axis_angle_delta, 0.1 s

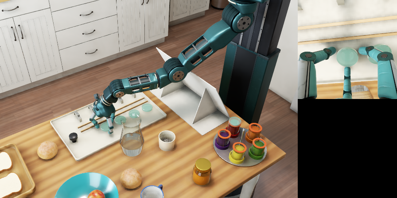R 595 -292 23, 0 0 -100, -72 70 0, 65, tips 0 -41 152, 35 20 152, -36 21 152. Base. Camera 1231 662 1155, -53 -55 -65, -72 69 0

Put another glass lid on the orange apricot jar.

position: 0.0 0.0 -0.1; gripper: 6.0; thumb: 0.0 0.3 0.0; index: -0.3 -0.1 0.0; middle: 0.3 -0.2 0.0
base: 0.0 0.0 0.0
